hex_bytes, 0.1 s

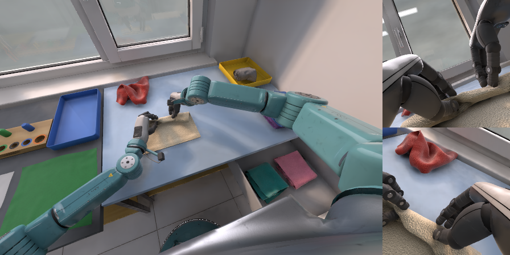R -82 462 405, -31 94 -14, -33 4 94, 10, tips 16 34 124, 22 56 126, 4 61 126. L -155 463 369, 23 60 76, 22 73 -64, 4, tips 15 -36 124, 21 -55 126, 4 -54 126. Base. Head -20 54. Camera 1204, 0 81 58, 100 0 0

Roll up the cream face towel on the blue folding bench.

7E48007C083179B816B69800800800800800800800800800800800800800800800F9D800800800800800800800800800800800800800800
